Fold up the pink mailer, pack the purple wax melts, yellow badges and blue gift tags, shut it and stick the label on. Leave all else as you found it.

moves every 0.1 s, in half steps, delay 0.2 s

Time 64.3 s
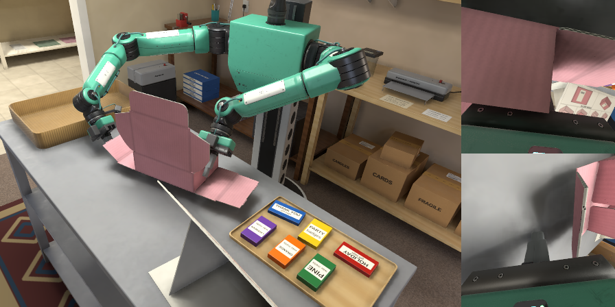C533 R411675504552572453565432466000e396614618 L488661462467571437589500454002e586579483

R542494476 L502524498
R531490482500500498500 L500534498
R524490485 L498540498
R522494486 L500544498e489524496
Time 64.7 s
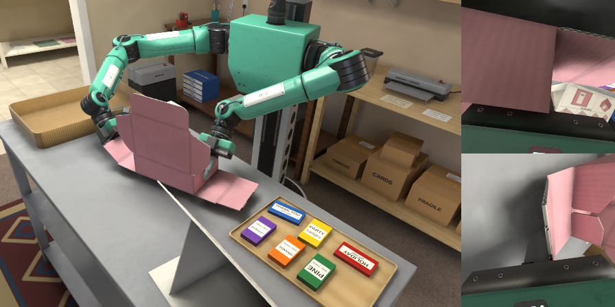C533 R419673499553570452563430467000e397615615 L488664461467571437589500454002e586580482

R526492485500500500514 L500536498e489516498
R527482483499500496500 L500520500
R531478480497500494528
R529482478497500496500
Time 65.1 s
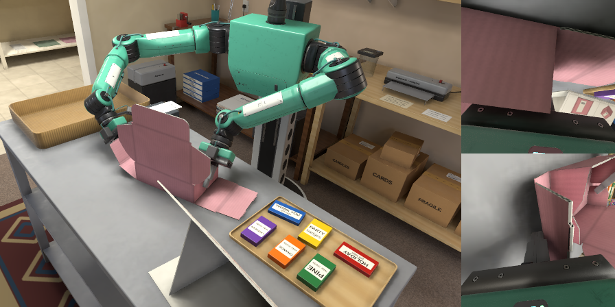C533 R425670496554569452562429467014e397613613 L488671461466570437589501454003e585585481

R532484476495502497500
R538486473492506499500
R534482477490510502500
R523474481491512504500
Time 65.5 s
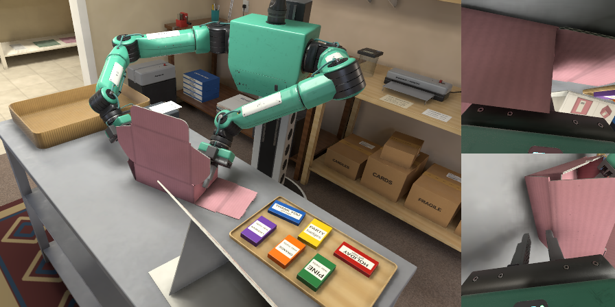C533 R432666492554566448560426469028e398613611 L488671461467570437589501454002e584586481

R517474485491514504500
R521482484491512506500
R527490481494512513511e502460487
R527494481498510523500e507436474 Le484498503
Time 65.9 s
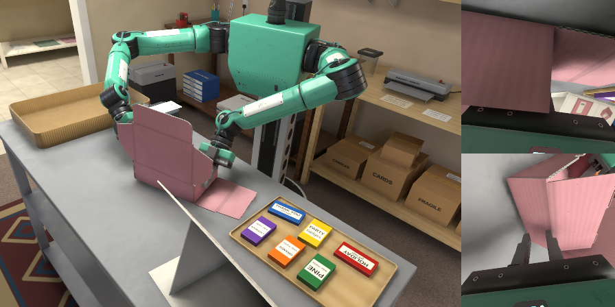C533 R435661489546564439560427468027e397609612 L489671461465570438589503454003e586586481

R531502482505508536508
R533514482514506552500
R531524482520506563507
R529530482518504566500
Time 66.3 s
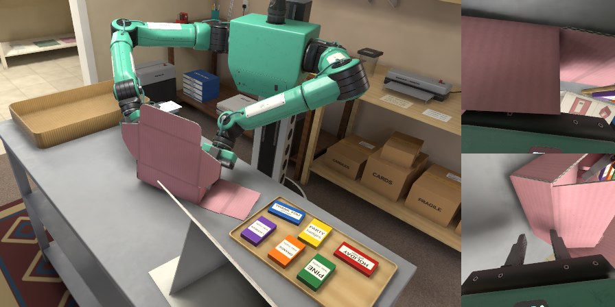C533 R438660487522576438574446460042e400591604 L490671460466569437589502454008e587586481

R529534482514502563509
R523540483510500553500e549494422
R522554486509500539500e535526435
R520566486511498524500e530528444
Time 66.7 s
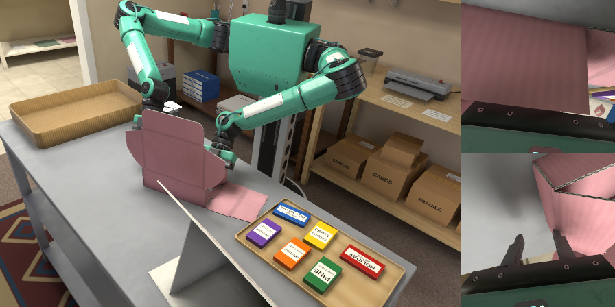C533 R439661486486582445587483453052e409578592 L491672459470570435591499458012e585586481

R518562487510496512496e525520457
R515562491509496506500e516528466
R507566495e511528473
R506564497
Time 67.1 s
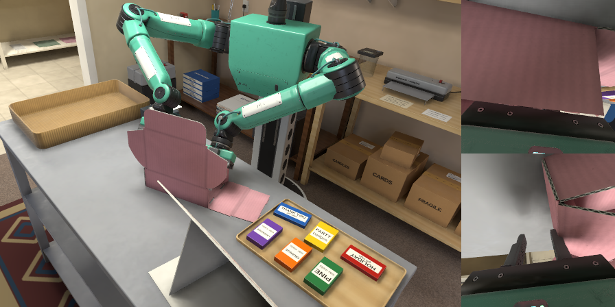C533 R440665485474580447588497453044e413580585 L491672459471570435591499459014e584586481

R497506494500500500500 L497506494500500500500
hold
hold
hold
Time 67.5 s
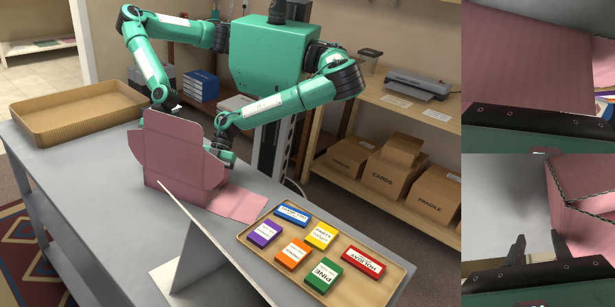C533 R439665485476580446588494453046e412581587 L491672458474570434593499462009e584587481

hold
R483502497507496484500
R462498501510492464500
R445492510496496454500 L489506508500508500500
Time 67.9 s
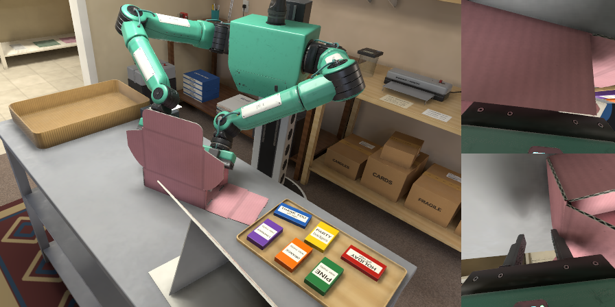C533 R439665485477581446589495454046e412580586 L491672458473570434592499462009e584587481

R441492521483498450500 L487512508500508500500
R438490528476500449500 L484514513500510500500
R438490528477500451504 L480516514500510500500
R445494533484498458500 L480516514502512500500e486500503
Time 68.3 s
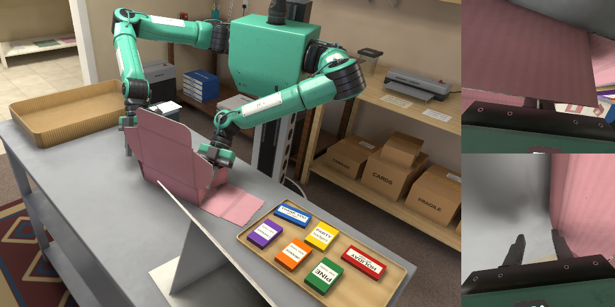C533 R428663489507581441583463459048e402586602 L490671459471571436591500458005e584586481

R450498536491494465505 L480516514502512502500
R454500539496492468500 L484516511502508502500
R458502538496492468500 L489516506504506501500
R465500531495494474500 L493516503
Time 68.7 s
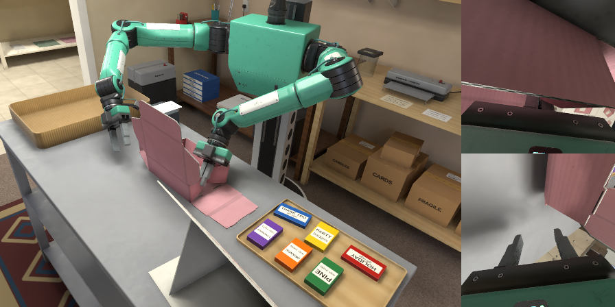C533 R415661498533568434567434466056e394604624 L485671463466570437588499452002e582586482

R475502521497496482500
R487502508
hold
hold
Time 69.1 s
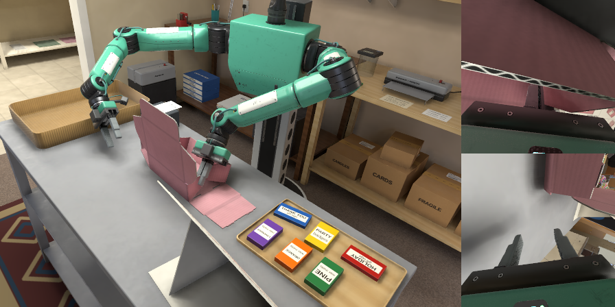C533 R409660504544560434558424470056e394610630 L485671463466570438587499451002e581586482

hold
hold
hold
R499504494
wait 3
